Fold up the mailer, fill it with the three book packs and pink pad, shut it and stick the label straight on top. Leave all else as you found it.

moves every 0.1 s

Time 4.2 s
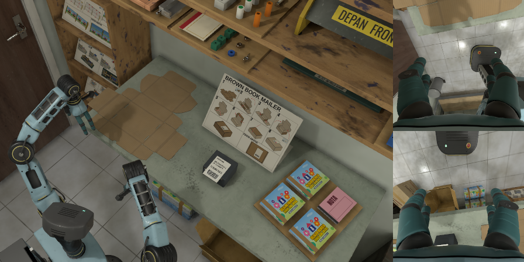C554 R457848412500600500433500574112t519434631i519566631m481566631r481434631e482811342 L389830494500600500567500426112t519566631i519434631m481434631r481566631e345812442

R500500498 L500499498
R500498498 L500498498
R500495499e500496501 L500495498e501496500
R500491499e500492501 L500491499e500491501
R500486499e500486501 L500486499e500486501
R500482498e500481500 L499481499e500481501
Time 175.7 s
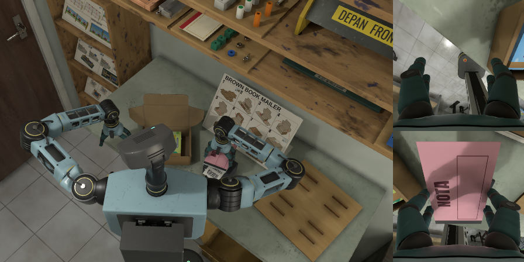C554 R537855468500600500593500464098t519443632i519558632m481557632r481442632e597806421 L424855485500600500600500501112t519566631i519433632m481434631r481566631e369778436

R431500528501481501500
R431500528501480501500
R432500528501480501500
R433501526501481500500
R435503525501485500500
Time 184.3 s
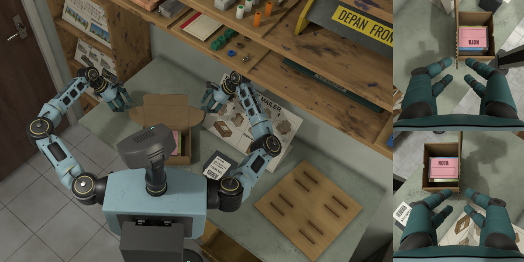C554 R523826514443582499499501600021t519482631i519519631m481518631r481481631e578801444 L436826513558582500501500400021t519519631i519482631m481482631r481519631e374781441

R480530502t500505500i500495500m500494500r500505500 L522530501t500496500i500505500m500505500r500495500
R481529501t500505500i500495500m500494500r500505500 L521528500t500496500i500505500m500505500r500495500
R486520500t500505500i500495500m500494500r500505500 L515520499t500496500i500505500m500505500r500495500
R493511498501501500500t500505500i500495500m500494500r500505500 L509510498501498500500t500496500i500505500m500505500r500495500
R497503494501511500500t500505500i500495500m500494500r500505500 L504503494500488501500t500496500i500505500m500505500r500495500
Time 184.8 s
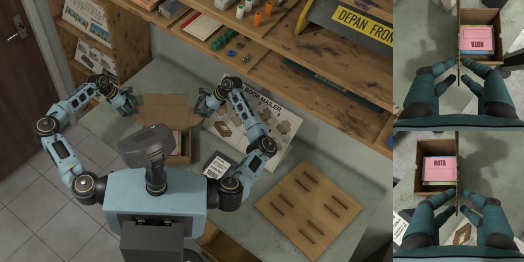C554 R516836514443582499499501600006t519489631i519512631m481509632r481488631e575806444 L443836514558582501501500400008t519513631i519489631m481489631r481512631e377783444

R498500490501522500500t500505500i500495500m500495500r500505500 L502500489500478501500t500496500i500505500m500505500r500495500
R498499486500530500500t500501500i500495500m500499500r500506500 L503499486500470500500t500495500i500505500m500505500r500495500
R496499484500533501500t500502499i500498499m500495498r500503499 L504499484501467500500t500495500i500501500m500500499r500495500e480486478
R494499484500534501500t500507497i500493496m500487494r500507496 L505499484500466499500t500499500i500502499m500503499r500499500
R493500486500534501500t500511495i500488493m500480490r500511494 L507499485500466499500t500496498i500508496m500511495r500495497
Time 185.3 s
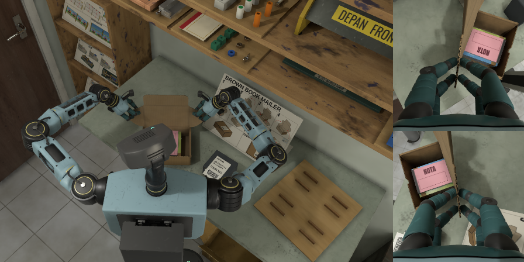C554 R515836510447582521537500593000t519491631i519507631m481509633r481493631e585808436 L444836510552582523539501408001t518508632i519492632m481488632r481506631e369779436

R492499487500534501500t500512494i500486493m500478489r500513493 L508499486500465499500t500493496i500514493m500519492r500489494
R491499487500534501500i500488494m500479489r500512494 L510499486500465499500t500490495i500517492m500522490r500486492
R489499488500535501500t500511495m500481490 L511499487500465499500m500520490
R488499489500535501500 L512499489500466499500m500518491
R488499491500535501500 L513499491500466500500
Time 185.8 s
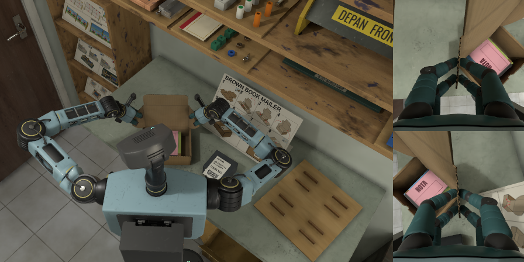C554 R512836506464582544577500564000t518492631i519506630m481508632r481494630e588808432 L447836505535582545578500438000t518507630i519493631m481491631r481505630e369773434

R487499493501535501500 L514499492501465500500i500516492e523484518
R486499494501535501500 L515498494501465500500
R486499496501535501500 L515498495501465500500
R486499497500535500500 L516499497501465500500
R486499498500535500500 L516499498501465500500
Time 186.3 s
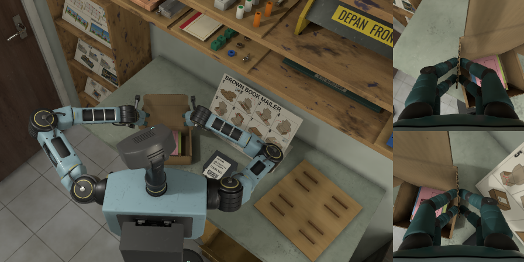C554 R507836504488582556598501520000t518492631i519506630m481507632r481494630e580810439 L452836503510582556599500483000t518507630i519493631m481491631r481505630e380767443

R485499499500535500500e460500528 L516499499501465500500
R486499499501533500500e462494526 L515499499501467501500
R490499499501524499500e471490520 L512499499501476501500
R495499499501514499500
hold
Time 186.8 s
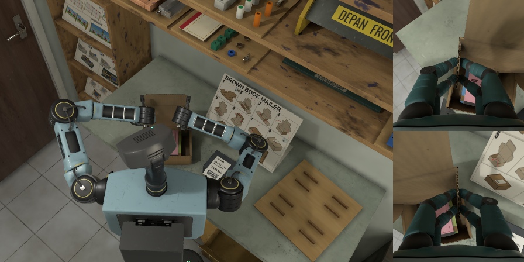C554 R503836504510582556598501482000t518493631i519507630m481507632r481493630e568808448 L456836503488582556598500521000t518507630i519493631m481492631r481505630e394766451

hold
hold
hold
R502499499500495500500t500505498i500493497m500490496r500506497 L499498499500505500500t500496498i500508496m500509496r500493497
R504499499500490500500t500499500i500499500m500501500r500501500 L496498498500510500500t500501500i500501500m500499500r500500501
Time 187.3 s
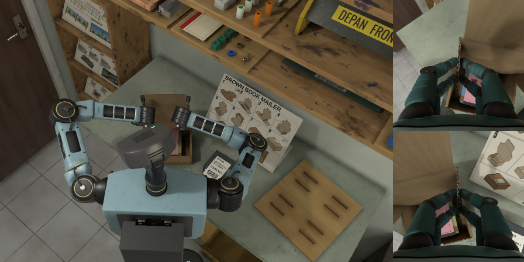C554 R503836504511582556598500481000t518492631i519507630m481507632r481493631e567808448 L456836503488582556598500521000t518508630i519493631m481491631r481506630e395766451

R506499498500486500500t500498500i500502500m500502500r500498500 L494498498500514500500t500502500i500498500m500498500r500502500
R506497496500485500500t500496500i500504500m500504500r500496500 L494497497500515500500t500504500i500496500m500496500r500504500
R504487489500489500500t500490500i500509500m500510499r500490500 L496487489500511500500t500509500i500490499m500492499r500511499e484492488
R502474481500493500500t500492500i500510499m500510498 L498474481500507500500i500489499m500492499r500510500
R500463473i500507500m500508498 L500463473i500493499
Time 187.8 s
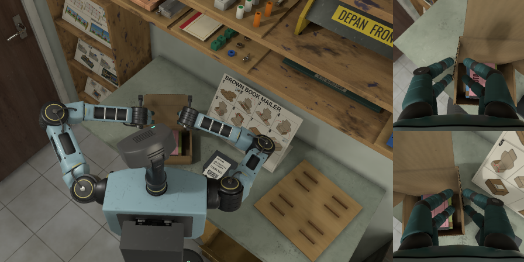C554 R505831500501582558600500497018t518483631i519517631m481520631r481484631e574806445 L455831500497582557600500505018t518517631i519482631m481480632r481515630e387764446

R500460470i500503500 L500459470i500498500m500498499
R500469477m500500499 L500469477m500500499
Rm500498500r500499500 Lm500502499r500501500
Rm500497500 L500494496m500502500
hold
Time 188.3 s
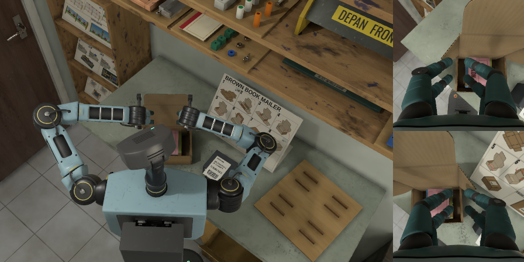C554 R505822493501582557600500498020t518482631i519518631m481519630r481482631e575802446 L455822493497582557600500505020t518518631i519482631m481481631r481518631e384759442

hold
hold
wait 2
R500499499 L500499499
R500499499 L500499499
hold
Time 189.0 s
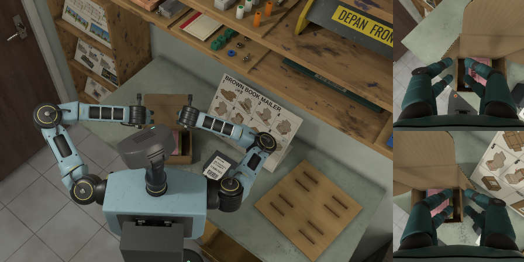C554 R505822493501582557600500498020t518482631i519518631m481519630r481482631e574802446 L455822493497582557600500505020t518518631i519482631m481482631r481518631e385759442

hold
R505493502499509506500t500504500i500496500m500497500r500505500e502492500 L495497498496497498500t500513500i500487500m500488500r500513500
R510487505499519511500e504487500 L490496499492493497500t500519500i500481500m500481500r500519500
R514483508498526515500t500504500i500496500m500497500e505481500 L486495500489490495500t500516500r500517500
R515481509498528517500t500504500i500496500m500497501r500505500e506483499 L485495500488489495500
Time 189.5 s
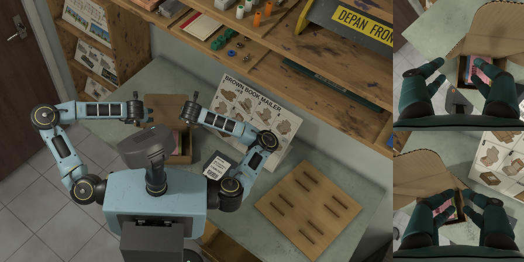C554 R508818495503583555597512478012t518486631i519514631m481516630r481487631e576799446 L452820493497587550599497513054t518535631i519466631m481465631r481534631e383760441

R516481510497528517500t500504500i500496500m500497501r500505500e507480498 L484495500487489494500m500496500
R516480510497529517500t500504500i500496500m500496500r500505500e506482498 L484495499487489494500
R517481509497529517500t500504500i500496500m500495500r500505500 L484495499487489494500
R516481509498529517500t500504500i500496500m500495500r500505500e504488498 L484495500487489495500
R515482512498529517500t500504500i500496500m500495500r500504500e503486499 L484495500487489495500
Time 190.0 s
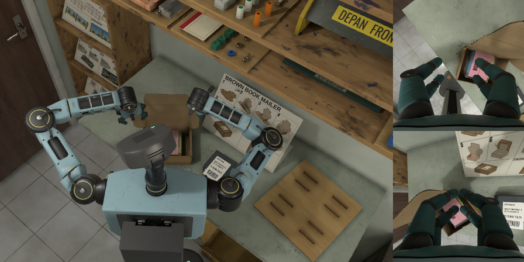C554 R515810500503586550574532440000t518493631i519509631m481510631r481494631e578792445 L445819492498595532595492529057t518537631i519463631m481463631r481537631e379761439

R512484517498529517500t500504500i500496500m500495500 L484495500487489495500
R505487526498529517500i500496500m500495500 L484495500487488495500
R499490535498528517500t500506497i500490496m500490496r500511495 L484495501487488495500
R495492542498528517500t500504498i500494497m500494497r500507497 L486497504488489495500
R493494544498528517500 L488498508488489494500
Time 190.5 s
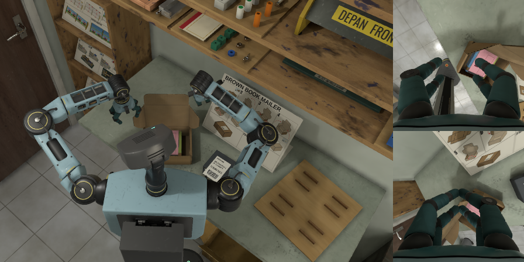C554 R516806513501589545534542416000t518495631i519507631m481507631r481495631e573789448 L439817493502599514589492546057t518537631i519463631m481463631r481537631e377764438

R491494543498528516500 L493500514488489494500
R487495540498526515500i500495498 L497502520487489494500
R475497527499518510500m500495498 L500503525487489495500
R461499514t500503499 L501504527487489495500
R450500504r500505498 L502504527488489495500
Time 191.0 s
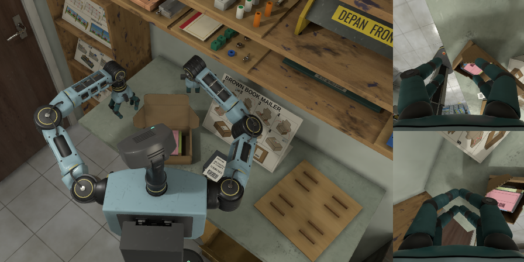C554 R506805526499591541503541409000t518495631i519507631m481507631r481495631e559786455 L438818502509599495579495561057t518537631i519463631m481463631r481537631e383766444

R445500499502501500500i500495498 L501503526488488495500
R444501497 L501503526489488494500
R447501497m500496498 L501504525489489495500
R463501498 L502503517493493496500
R480500498t500502499i500496498 L502502509496496498500
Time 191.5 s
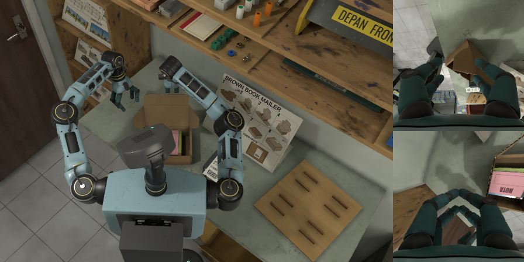C554 R485805526500591542502542409000t518495631i519507631m481508631r481495631e542783457 L438820512519597482570500572057t518537631i519463631m481463631r481537631e394771452

hold
hold
Rr500504498
hold
hold
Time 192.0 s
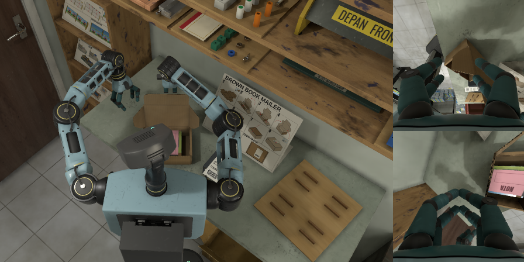C554 R484805525500590543502543410000t518494631i519507631m481508631r481495631e541783457 L438820513519596482569500572057t518537631i519463631m481463631r481537631e396771453

Rm500496498
R502500500
hold
Rr500504498
hold
hold
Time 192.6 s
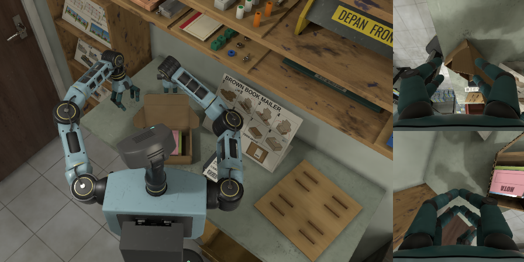C554 R484805526499590543502543410000t518494631i519507631m481508631r481495631e541783457 L438820513519596482569500572057t518537631i519463631m481463631r481537631e395771453

R501500488501500500500
R501500476502500500500
R502501468503500501500 L501500498
R502501465503500501500
R502501466505500500500r500503498
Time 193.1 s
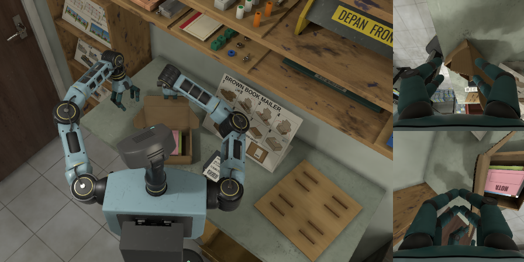C554 R485805516499589546502546411000t518494631i519507631m481508631r481495631e547786457 L438820513519596482569500572057t518537631i519463631m481463631r481537631e395771453

R501501469509500500500i500497498m500497498
R501502475517500500500
R501503481523500500500t500502498
R501506484523500500500
R500511485520500500500t500501499
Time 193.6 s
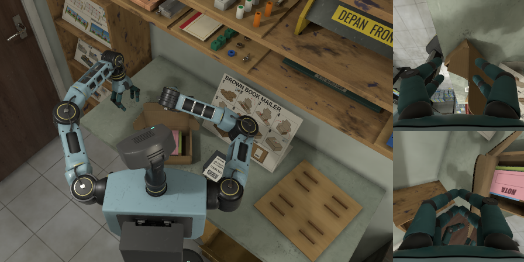C554 R485805508499573568502568427000t518494630i519506630m481506629r481494631e556789455 L438820512519596482569500572057t518537631i519463631m481463631r481537631e396771453

R500515486515499500500
R500519487511499500500
R500518492m500501501r500505498
R500515498503500500500i500502501m500503501
hold
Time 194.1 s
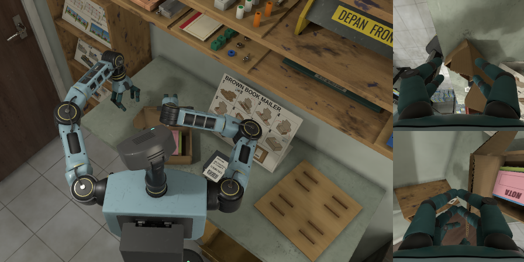C554 R485810504498564576502576436000t518492631i519505629m481505629r481492631e560793454 L438820513519596482569500572057t518537631i519463631m481463631r481537631e396772453

Ri500501500
Rt500502499
hold
R500506496
R500517492e505503498
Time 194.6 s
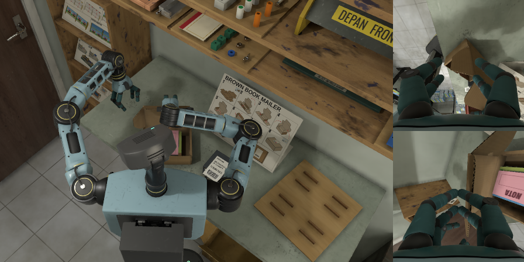C554 R485811503498564577502577436000t518493631i519506629m481506629r481493631e560793454 L438820512519597482569500572057t518537631i519463631m481463631r481537631e396771453

R500527490e505502498 L500500500
R500534492 Le503498501
R500536496
R501536500
R501536504
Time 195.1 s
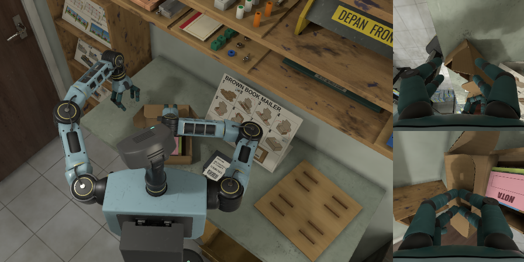C554 R485824501498564577502577436000t518493630i519506629m481506629r481493631e562796453 L438820513519597482569500572057t518537631i519463631m481463631r481537631e396771453

R501534510
R500522508
R500501498
R501486481t500499500i500504502m500504502r500499500
R501481463e502488501
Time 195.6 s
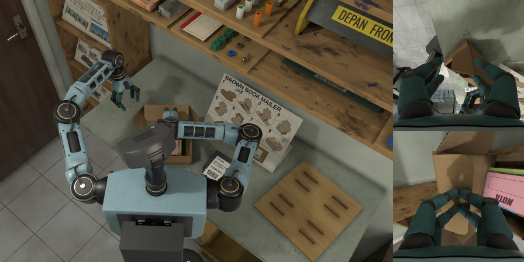C554 R485828500498564577502577436000t518492631i519507629m481507629r481493631e562799453 L438820513519596482569500572057t518537631i519463631m481463631r481537631e396771453

R501486460t500500501i500503502m500503502e503485501
R501492472i500501501m500501501r500501500e502488501
R501497486t500502500i500500501m500500501e500492501
Ri500498501m500499501r500502500
Rt500504498i500495498m500496498r500505497
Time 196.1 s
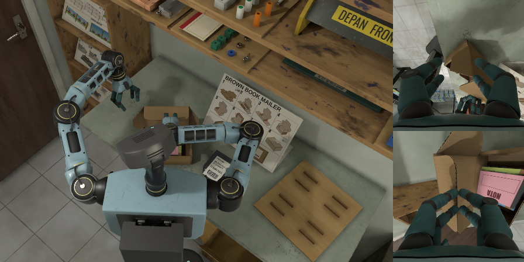C554 R485825491498564577502577436000t518493631i519508631m481508631r481493631e563794453 L438820513519596482569500572057t518537631i519463631m481463631r481537631e396771453

Rt500507496i500492495m500492495r500509495
R503498498499499500500t500506497i500492495m500492495r500509495
R513491493492492498500t500497500i500501499m500501499r500499499
R526484490484485497500t500480502i500518502m500518502r500481502
R539482491478479496500t500474502i500529502m500529502r500469502
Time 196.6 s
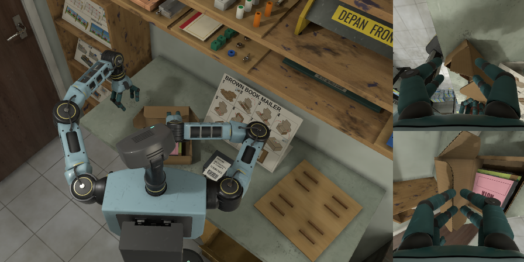C554 R490822489492572569511569429016t518483632i519515631m481516631r481486631e568793451 L438820513519596482569500572057t518537631i519463631m481463631r481537631e396771453

R548484496475477497500t500474500i500527501m500526501r500472501
R553487502474476497500t500485499
R555489506474475497500
R556490508474475497500
R553492511475475497500i500501500
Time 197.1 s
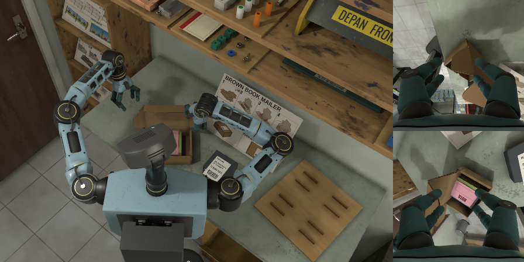C554 R512819491480592533541539418058t518463631i519537631m481537631r481463631e587790438 L438820513519597482569500572057t518537631i519463631m481463631r481537631e396771453

R540496524475476497500
R525500538475476497500
R511505550476477497500
R502508554477478496500
R496516545483484497500 L502509499
